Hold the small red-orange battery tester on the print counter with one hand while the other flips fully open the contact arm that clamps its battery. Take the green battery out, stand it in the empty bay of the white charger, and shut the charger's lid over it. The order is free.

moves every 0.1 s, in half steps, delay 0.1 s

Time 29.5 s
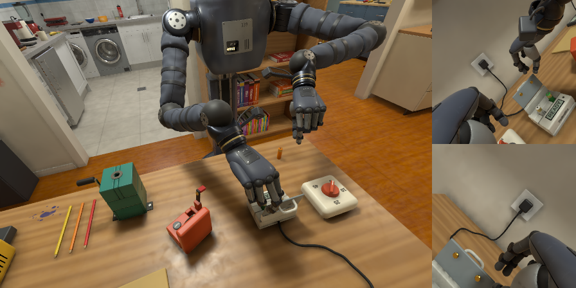C539 R521595314518594471550465421016t515532625i523562626m507562626r490540566l478539559e453589404 L550585359496594466512534593014t515474625i515433626m507457574r490460566l479461559e627543437

R495516519
R492498527
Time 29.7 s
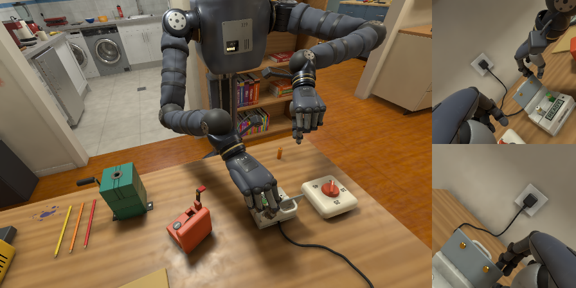C539 R520600314518594471550465421016t515532625i523562626m507562626r490540566l478539559e453591406 L550585359496594466512534593014t515474625i515433626m507457574r490460566l479461559e627543437

R490496531
R490500532i500499499
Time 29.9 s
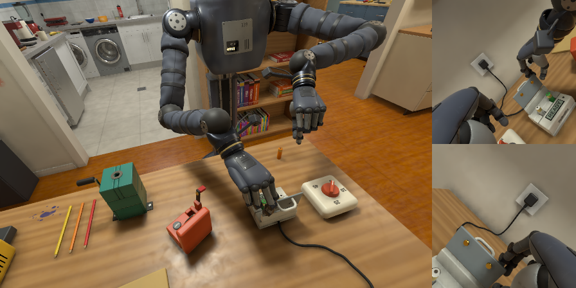C539 R520600317518594470550465421016t515532625i523563626m507562626r490540566l478539559e451592408 L550585359496594466512534593014t515474625i515433626m507457574r490460566l479461559e627543437

R490506532e490518526
R492512531i501498499
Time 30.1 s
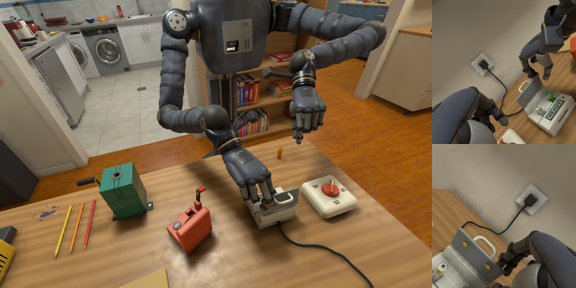C539 R518600320518594470550465421016t515532625i523563626m507562626r490540566l478539559e449594410 L550585359496594466512534593014t515474625i515433626m507457574r490460566l479461559e627543437

R494518528
R494518521
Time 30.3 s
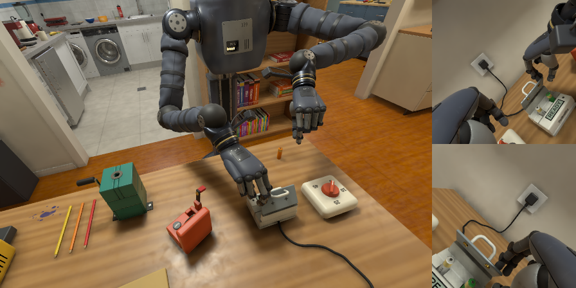C539 R518601324518594470550465421016t515532625i524562625m507562626r490540566l478539559e449596413 L550585359496594466512534593014t515474625i515433626m507457574r490460566l479461559e627543437

R496520516
R496518511
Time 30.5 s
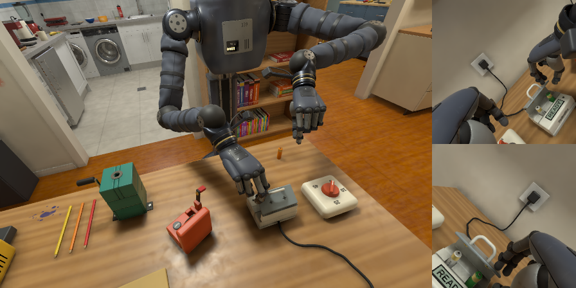C539 R517603326518594470550465421015t515532625i524562625m507562626r490540566l478539559e447597415 L550585359496594466512534593014t515474625i515433626m507457574r490460566l479461559e627543437

R497516507
R498514506i499500500
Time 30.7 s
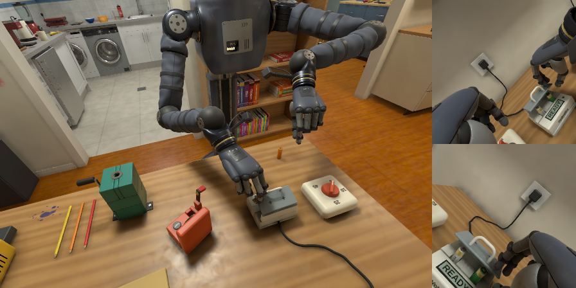C539 R516605327518594470550465421015t515532625i524562625m507563626r490540566l478539559e446598417 L550585359496594466512534593014t515474625i515433626m507457574r490460566l479461559e627543437

R499512504m500499499
R499508502
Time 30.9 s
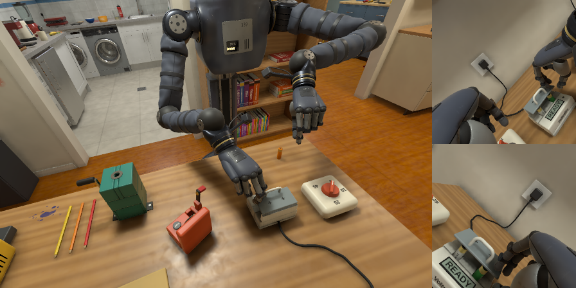C539 R516607328518594470550465421015t515532625i524561625m507563626r490540566l478539559e446599417 L550585359496594466512534593014t515474625i515433626m507457574r490460566l479461559e627543437

R500506500
R500506500
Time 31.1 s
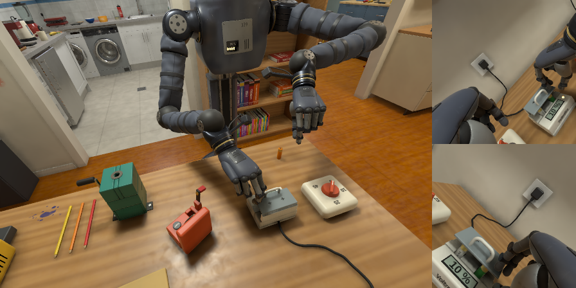C539 R516608328518594470550465421015t515532625i523561625m507562625r490540566l478539559e446599418 L550585359496594466512534593014t515474625i515433626m507457574r490460566l479461559e627543437

hold
hold
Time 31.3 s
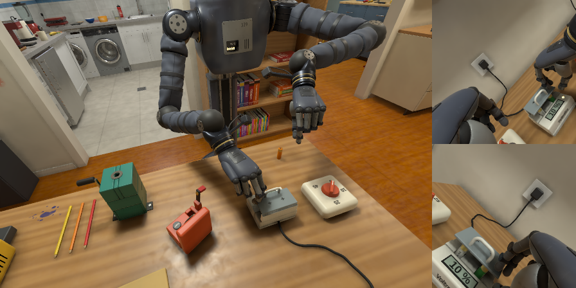C539 R516608328518594470550465421015t515532625i523562625m507562625r490540566l478539559e446599418 L550585359496594466512534593014t515474625i515433626m507457574r490460566l479461559e627543437

R500482500t500492500i500510501m500508501
R499458504t500483500i501520500m500517500
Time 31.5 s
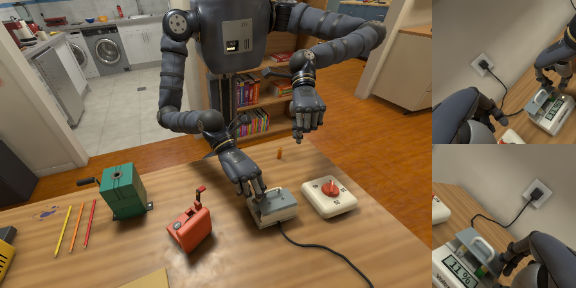C539 R516608328519594470550465421015t515532625i523562625m507562625r490540566l478539559e446599418 L550585359496594466512534593014t515474625i515433626m507457574r490460566l479461559e627543437

R492432520t501483500i500519500m500517500
R483424545i500509500
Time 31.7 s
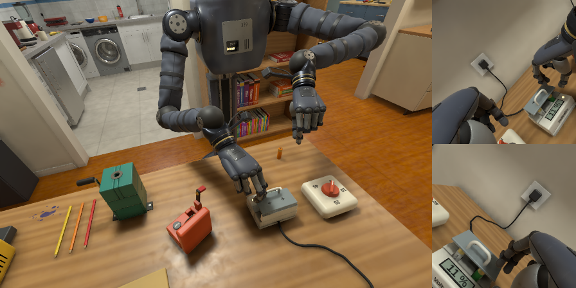C539 R516604328518594470550465421032t514524625i524572626m507570626r490540566l478539559e446598417 L550585359496594466512534593014t515474625i515433626m507457574r490460566l479461559e627543437

R474430561
R471446568i500499500
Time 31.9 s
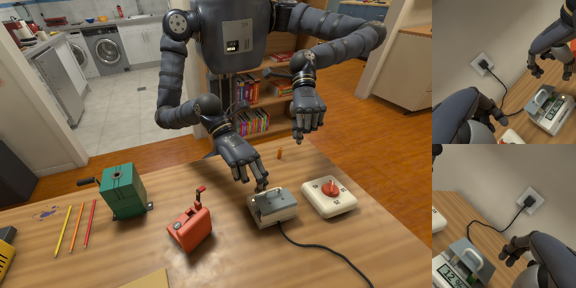C539 R514595333518594470550465421051t515515625i524581626m507580625r490540566l478539559e444597416 L550585359495594466512534593014t515474625i515433626m507457574r490460566l479461559e627543437

R476462557
R484476541
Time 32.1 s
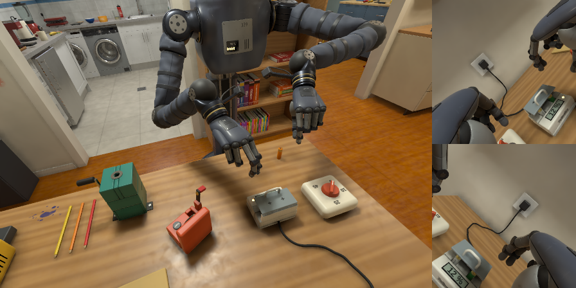C539 R511589340518594470550465421052t515513625i524581626m507580625r490540566l478539559e441597418 L550585359495594466512534593014t515474625i515433626m507457574r490460566l479461559e627543437

R492488520
hold
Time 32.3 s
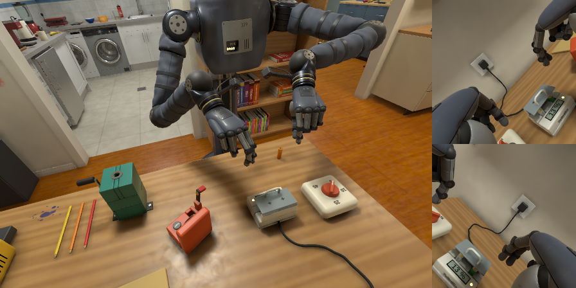C539 R509586345518594470550465421052t515513625i524580626m507581625r490540566l478539559e439598419 L550585359496594466512534593014t515474625i515433626m507457574r490460566l479461559e627543437

hold
hold
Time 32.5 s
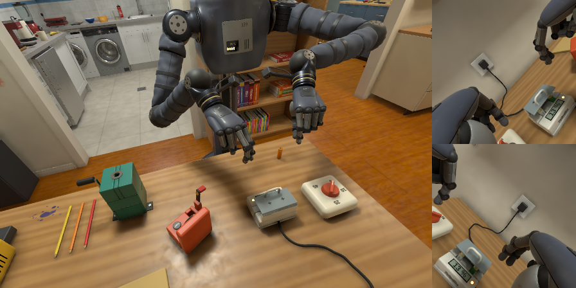C539 R509586345518594470550465421053t515513625i524580626m507581625r490540566l478539559e438598419 L550585359496594466512534593014t515474625i515433626m507457574r490460566l479461559e627543437

hold
hold
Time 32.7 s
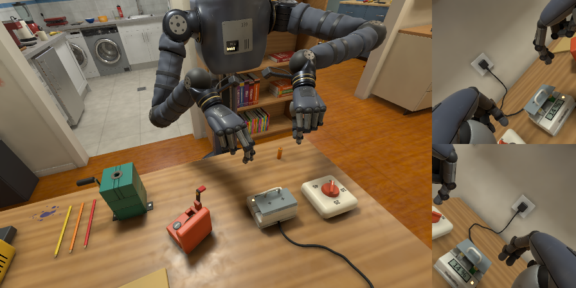C539 R509586345518594470550465421053t515513625i524580626m507581625r490540566l478539559e438597419 L550585359496594466512534593014t515474625i515433626m507457574r490460566l479461559e627543437

hold
hold
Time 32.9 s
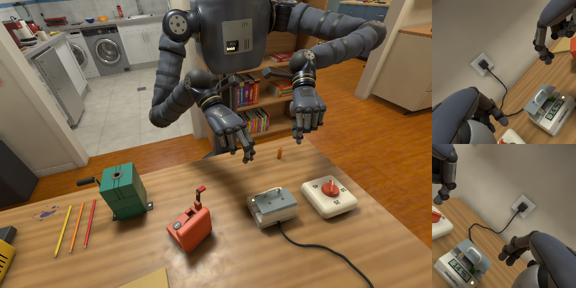C539 R509586345518594471550465421053t515513625i524580626m507581625r490540566l478539559e438597419 L550585359496594466512534593014t515474625i515433626m507457574r490460566l479461559e627543437

hold
hold
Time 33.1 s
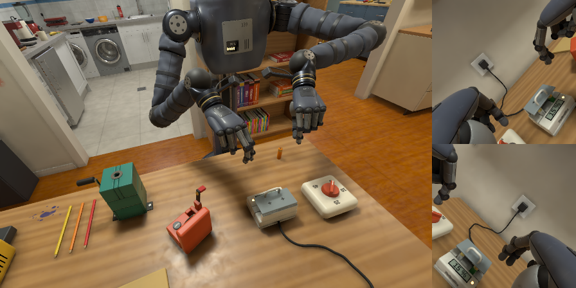C539 R509586345518594471550465421053t515513625i524580626m507581625r490540566l478539559e438597419 L550585359496594466512534593014t515474625i515433626m507457574r490460566l479461559e627543437

hold
hold
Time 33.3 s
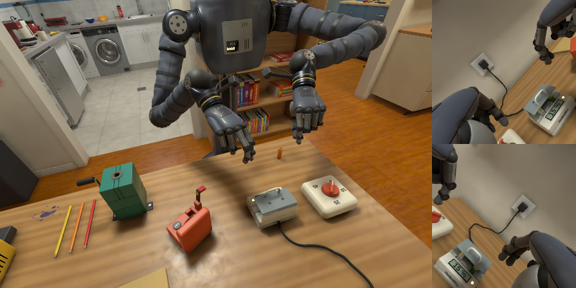C539 R509586345518594471550465421053t515513625i524580626m507581625r490540566l478539559e438597419 L550585359496594466512534593014t515474625i515433626m507457574r490460566l479461559e627543437

hold
hold
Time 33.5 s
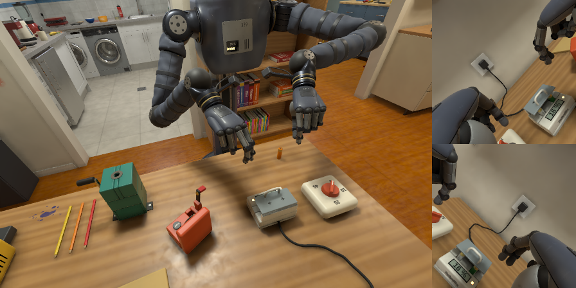C539 R509586345518594471550465421053t515513625i524580626m507581625r490540566l478539559e438597419 L550585359496594466512534593014t515474625i515433626m507457574r490460566l479461559e627543437

hold
hold
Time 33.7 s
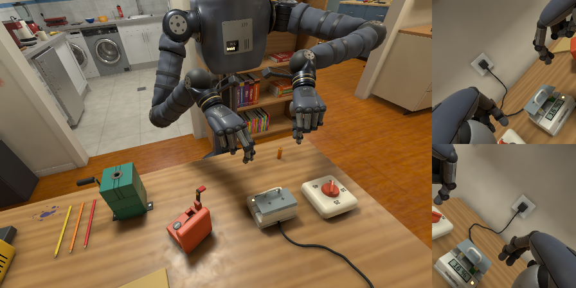C539 R509586345518594471550465421053t515513625i524580626m507581625r490540566l478539559e438597419 L550585359496594466512534593014t515474625i515433626m507457574r490460566l479461559e627543437

hold
hold
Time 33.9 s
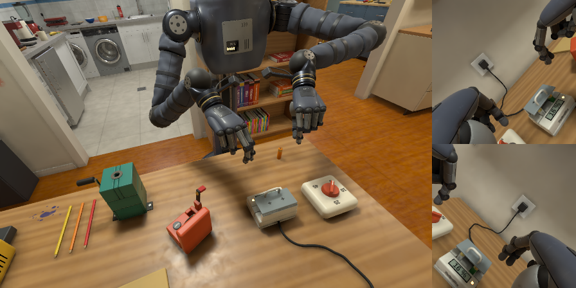C539 R509586345518594471550465421053t515513625i524580626m507581625r490540566l478539559e438597419 L550585359496594466512534593014t515474625i515433626m507457574r490460566l479461559e627543437

done
